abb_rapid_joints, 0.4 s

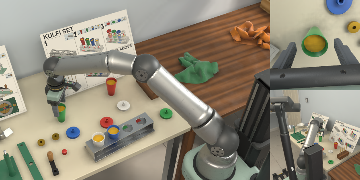R joints 57 50 13 62 -11 69 -4, 466 -509 86, 0 0 -100, 64 77 0, 72. Torso joints 458. Base. Camera 759 550 1299, -37 -59 -72, -87 49 4
MoveAbsJ [56.8,50.3,13.4,61.6,-11.0,69.2,-4.1], vmax, fine, tool0;
g_MoveTo 72.4;
Set_torso [457.7];
Set_base [0.0,0.0,0.0];

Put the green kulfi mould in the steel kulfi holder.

MoveAbsJ [56.7,51.1,13.2,62.5,-11.1,67.4,-4.0], vmax, fine, tool0;
Set_base [-0.2,0.0,0.0];
